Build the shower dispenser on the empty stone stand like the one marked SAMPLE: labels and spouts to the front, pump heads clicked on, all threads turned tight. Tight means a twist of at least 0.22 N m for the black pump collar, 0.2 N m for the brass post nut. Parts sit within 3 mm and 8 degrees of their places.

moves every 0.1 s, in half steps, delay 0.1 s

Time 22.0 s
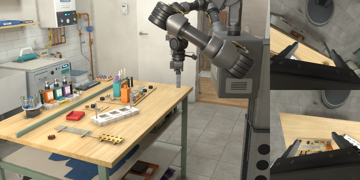C518 R563597748500600500487500401110e624517756 L557617629500600500487500401110e532524578

hold
R500494500 L500494500
R500482500e500482500 L500482500e500482500
R500464500e500464500 L500464500e500464500
R501448497e502450499 L502448499e502450499
R501444497e502450496 L502446499e502448496
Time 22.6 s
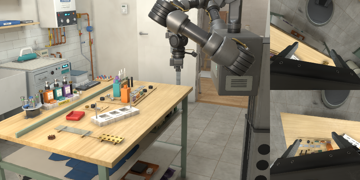C518 R563593748500600500487500401110e624513756 L557612629500600500487500401110e532520577

R502448499e501452497 L502450499e501452497
R500452500e500454500 L500452500e500454500
R500458500e499456503 L500458500e498456501
R498468501e497462506 L500468500e496464505
R500484500e498478504 L500484500
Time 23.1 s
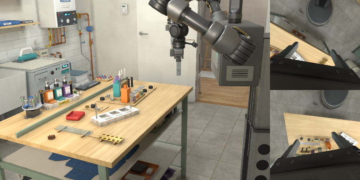C518 R563581748500600500487500401110e624501755 L557601629500600500487500401110e532508577

hold
hold
L499498498
hold
hold
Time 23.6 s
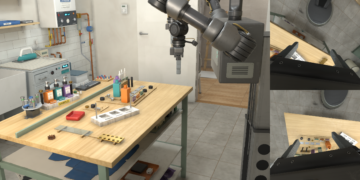C518 R563579748500600500487500401110e624499756 L557599629500600500487500401110e532506578

B500500497
B500500489
B500500476
B500500462
R505500504 B500500451
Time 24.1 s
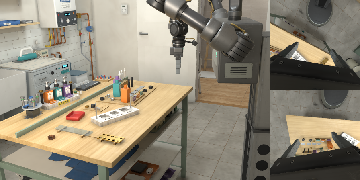C518 R569579751500600500482500402110e628498756 L557599632500600500482500402110e531506581

L503498505 B500500441
B500500434
R503500500 B500500427
B500500422
L501500499 B500500420
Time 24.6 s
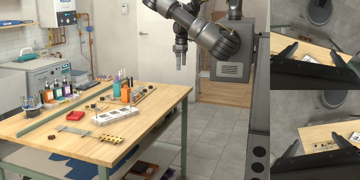C518 R603579763500600500460500409110e660499754 L564599650500600500460500408110e526506604

B500500422
R501498498 B500500424
B500500429
B500500436
B500500446
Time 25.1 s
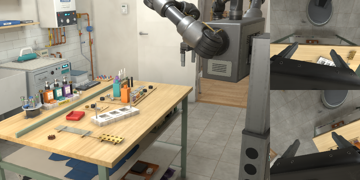C518 R646579766500600500436500423110e699499741 L577599668500600500436500423110e528506635

B500500455
R496500498 L496500498 B500500467
R496500500 B500500480
B501500492
R494498500 L496500499 B509500499
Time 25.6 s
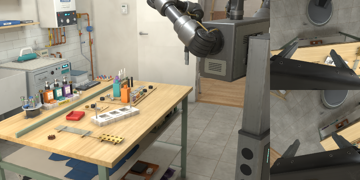C518 R665579763500600500427500432110e717499731 L585599675499600500427499432110e532506650

B523500501
B538500500
L490504509 B549500500
B557500500
B561500500
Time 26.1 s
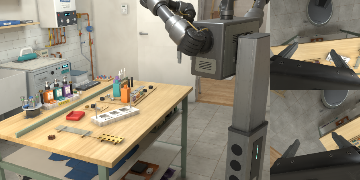C518 R653579775500600500427500432110e707498741 L573599687499600500427500432110e523506661

B559500500
B552500500
B541500500
B527500500
B512500501
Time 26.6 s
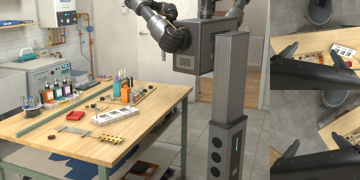C518 R634579796500600500427500432110e688498762 L553599708500600500427500432110e503506682

B503500506
B499500516
B499500530
R494500500 B500500543
R488502504 L490502502 B501500553
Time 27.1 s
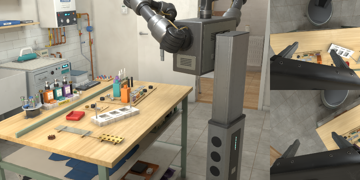C518 R626579797500600500431500428110e680498767 L551599705499600500431499427110e500506679

B500500563
B500500569
R503496495 B500500575
B500500578
L500500497 B500500580
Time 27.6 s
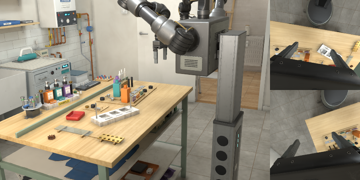C518 R591579799500600500448500415110e650498782 L538599692500600500448500414110e495506655

R496500499 B500500577
B500500573
B500500568
R504498499 B500500560
B500500551
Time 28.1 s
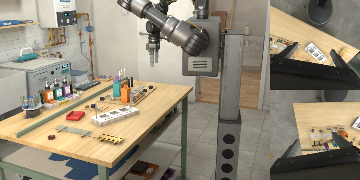C518 R546579788500600500476500403110e611498789 L527599671500600500476500403110e497506624

R504500502 B500500540
B500500527
R502502503 L500500504 B500500513
R505500504
hold
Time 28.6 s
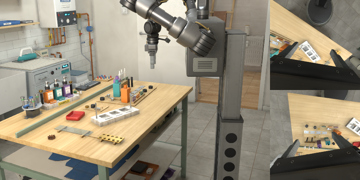C518 R531579781500600500486500401110e593498789 L525599662500600500487500401110e501506611

hold
hold
R498500497
L499500498
hold
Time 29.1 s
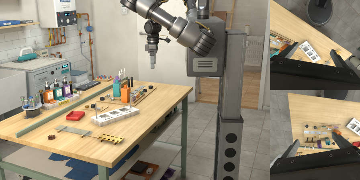C518 R532579782500600500486500401110e593498789 L526599663500600500487500401110e501506611

hold
hold
R503500501
R504502502
R507504508498502501500
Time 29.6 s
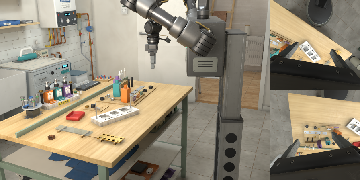C518 R533579782500600500486500401110e593499789 L526599663500600500487500401110e501506611

R512506512497502502500
R516510516496502505500e528516511
R518514519494504506500e533520513
R521518520492504507500e538528517
R523524519491502505500e540536520
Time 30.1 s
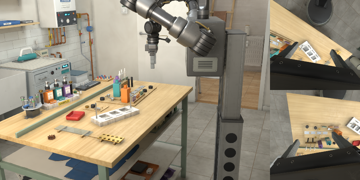C518 R536582786497600496484496401110e599502792 L526599663500600500487500401110e501506611

R525530518490502506500e540542520
R524536516488502507500e541548522
R522542513488500507500
R520548507486496508500
R515554498486494508500
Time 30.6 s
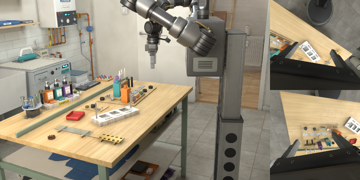C518 R542590790491599487484485402110e609513797 L526599663500600500487500401110e501506611

R508558490485492509500e524576525
R501562483484490508500e515580526
R495564475484486508500e505584525
R487566466484482508500e493586523
R479564457485478509500e482586520
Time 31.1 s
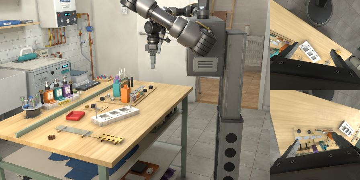C518 R543606786485595472494471405110e614532804 L526599663500600500487500401110e500506611

R471560447486474511500e470578516
R465556442487472510500e460572515
R460550437491468508500e445564514
R457544435493466509500
R455538436496464509500e431548506 Le501500502
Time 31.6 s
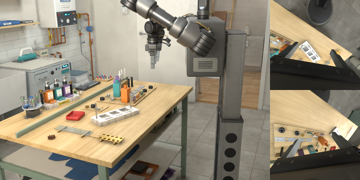C518 R534620773487590458519461410110e606551808 L526599663500600500487500401110e501506611

R455530436499462510500e428536504
R452522440504458511500e417520501
R453516442506456510500e413510494
R459510455510460508500e419494493
R463506461512460509500e420484492
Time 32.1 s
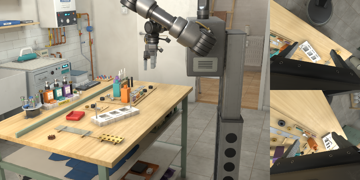C518 R524626759493589456548464420110e587559808 L526599663500600500487500401110e501506611

R466500474517462509500e424472490
R470496481519464508500e429464486
R471492490520468507500e435458485
R474488499520470507500e443454478
R476486507522472506500e450452479
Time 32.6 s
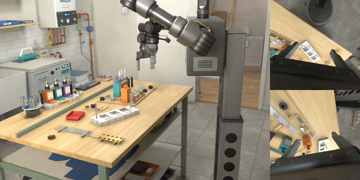C518 R515626753500595469576480438110e568552805 L526599663500600500487500401110e500506612

R479482512521474504500e456446477
R481480516521476504500e464446479
R483478519521480504500e473446481
R487480522519484505500e480454482
R488480523518486503500e483456482
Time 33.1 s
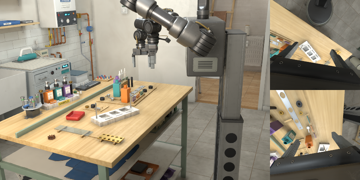C518 R511622756502599485587491451110e558539800 L526599663500600500487500401110e501506611

R490482522515488502500e485462483
R491484520513490502500e489468486
R493486516510494501500e493474488
R496488512508496502500
R499492505505498501500
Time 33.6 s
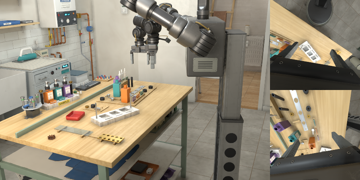C518 R508617762500600498591499460110e555530796 L526599663500600500487500401110e501506611

hold
R500500500
hold
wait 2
R502510499 L494500485500498500500
R502524499 L485500467500494500500
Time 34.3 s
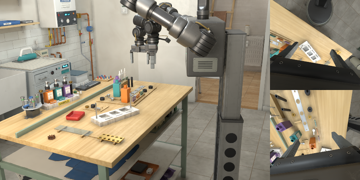C518 R508617762500600500592500460110e555529796 L526599663500600500487500401110e501506611

R502548499 L469500437500490500500
R499566498 L455500408500486500500
R499582498 L439500378500482500500
R498588497500498500460 L429500358500478500500e486508340
R501590497500498500460 L424500345500476500500e501512322
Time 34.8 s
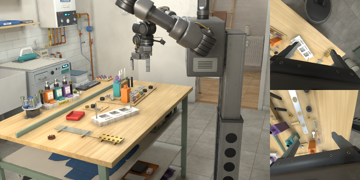C518 R508632762500600500592500460110e552536796 L515599642500600500498500400110e496507592

R502590499500500500460e482566501 L423500339500476500500e518520319
R502592499500500500460e484570500 L424500341498476501500e537514329
R503592501500500500460e485566498 L427500350498476501500e552506350
R500584500501500502460e488560496 L435498371498480501500e555506381
R501574502500500500465e493556497 L445498393498482501500e550500412
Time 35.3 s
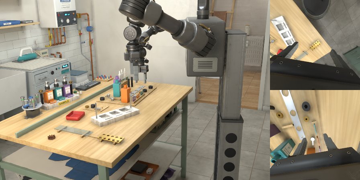C518 R508655762501600500592499461050e547551795 L497599604500600500518500402110e502510549

R500552500 L461498423498488501500e538496447
R501532502 L473498451498492501500
R500514500 L486498476
hold
R500500500
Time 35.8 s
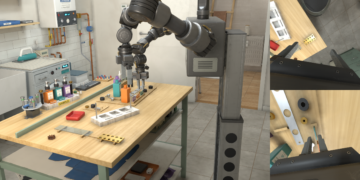C518 R508665762501600500592499461022e545560794 L489599589500600500526500403110e510511534

hold
hold
R503500501
R504502502501502502500
R508512505
R508520505500502500500
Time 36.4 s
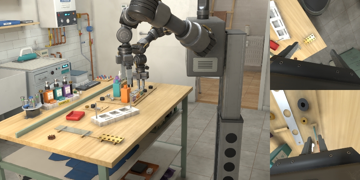C518 R508665762501600500592500461022e546560795 L489599589500600500526500403110e510511534

R505530504
R501532502500502500500
R500526500
R500516500500500500494
hold
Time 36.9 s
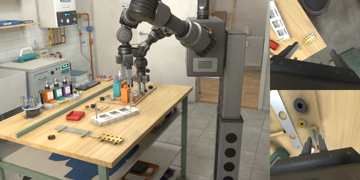C518 R509671763501600500591500459022e546564794 L489599589500600500526500403110e510511534

hold
R502500499498500501494
hold
R500500500500500500496
hold
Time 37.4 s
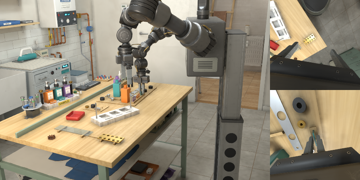C518 R510672763500600500591500459012e546565794 L489599589500600500526500403110e510511534

R500500500500500500497
hold
hold
hold
hold
R500490500
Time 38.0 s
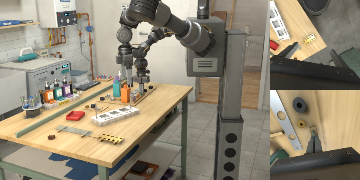C518 R509672763500600500591500459003e546565794 L489599589500600500526500403110e510511534

R500476500
R498454497
R497438490500502500500
R491428470500504500500e488458496
R483428447502506499500
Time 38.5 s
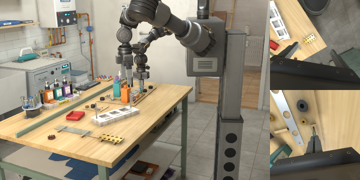C518 R509663762500600500591500459003e547561796 L489599589500600500526500403110e510511534

R470436418502510499500
R463446399500514500500
R459458385499514498500
R457462381500514500500e414478426
R459464380500516500500e415474416
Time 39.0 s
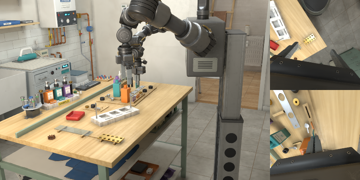C518 R501649740500600500587500450003e534553786 L489599589500600500526500403110e510511534

R457464381500516500500
R460466382500516500500
R457464381500516500500e434460397
R457466381498516501500e441458389
R458472383500514500500e448470389
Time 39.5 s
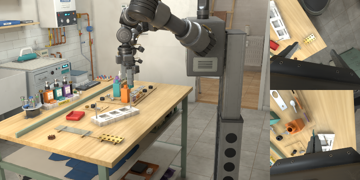C518 R490640710500600500579500438003e514547763 L489599589500600500526500403110e510511534

R460492382500514500500e453500390
R460518382498514501500e458520387
R459548385498516501500
R457570386498516501500
R461584393500514500500
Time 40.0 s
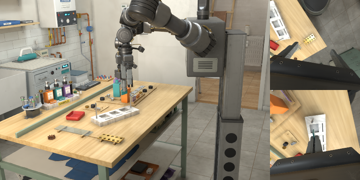C518 R480643681501600500570500429003e503547734 L489599589500600500526500403110e510511534

R465590402501512502500
R475584427499510503500
R483570452499506503500
R490548480
R495530496
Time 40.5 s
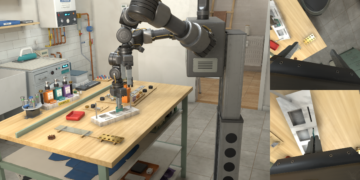C518 R473663661500600500564500423003e501564709 L489599589500600500526500403110e510511534

R499514503
hold
hold
hold
R501502502
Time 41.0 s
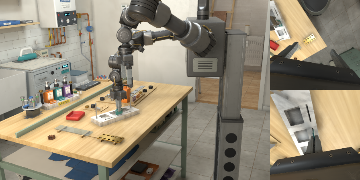C518 R473666661500600500564500423003e501567707 L489599589500600500526500403110e510511534

R500502504
R500504507
R500502507
R500506504
R501508502
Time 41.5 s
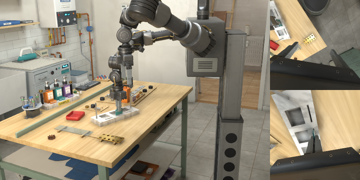C518 R473666663500600500564500423003e501568708 L489599589500600500526500403110e510511534

R500510500
R500510500
R500512500
R500512500
R500512500
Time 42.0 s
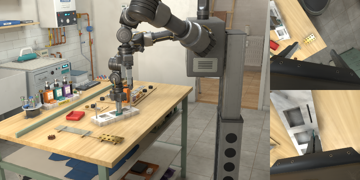C518 R473669663500600500564500423003e501569708 L489599589500600500526500403110e510511534

R500512500
R501512502
R501512502
R500508500
R500504500
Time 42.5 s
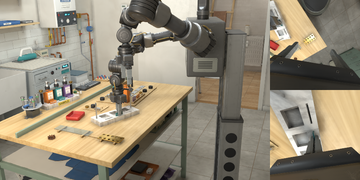C518 R473672663500600500564500423003e502572707 L489599589500600500526500403110e510511534

hold
R500500500
hold
hold
hold
hold
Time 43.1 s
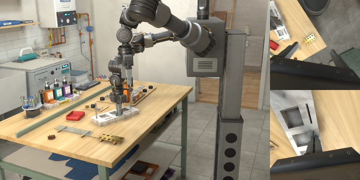C518 R473672663500600500564500423003e502572707 L489599589500600500526500403110e510511534

hold
R500500500500500500511
hold
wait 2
R500496500
R500488500
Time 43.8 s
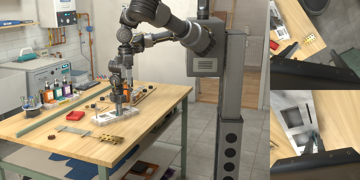C518 R473672663500600500564500423014e502572707 L489599589500600500526500403110e510511534

R500472500
R500454500
R502436503500498500540
R505426513500490500540
R512424532500474500540
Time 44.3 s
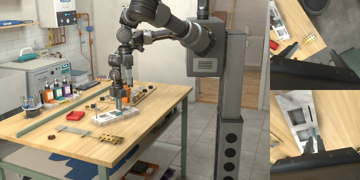C518 R473663663500600500564500423014e501566709 L489599589500600500526500403110e510511534

R519428556500452500534
R526432582500432500500e506424587
R533440602501414497500e513422597
R537450613501404497500e522432608
R541468615499402498500e529448604
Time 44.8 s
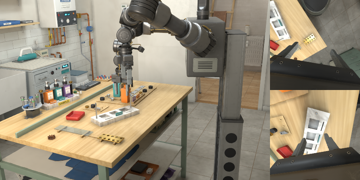C518 R479645681500600500594500467062e501549727 L489599589500600500526500403110e510511534

R539494616500400500500
R539522616500400500500
R538544615502400499500
R538562615502400499500e539534593
R536570611500404500500e545554594
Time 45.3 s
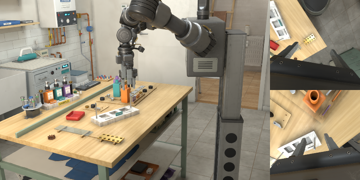C518 R489648710500600500587500550062e510543753 L489599589500600500526500403110e510511534

R533570602500414500500e548564588
R529560583500428500500e542554566
R519542556500450500500e532542546
R510522532500470500500e522530529
Re510518513
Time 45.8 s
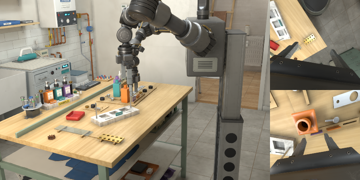C518 R495661729500600500545500589062e520555772 L489599590500600500526500403110e510511534

hold
hold
hold
R501506502
R501514502
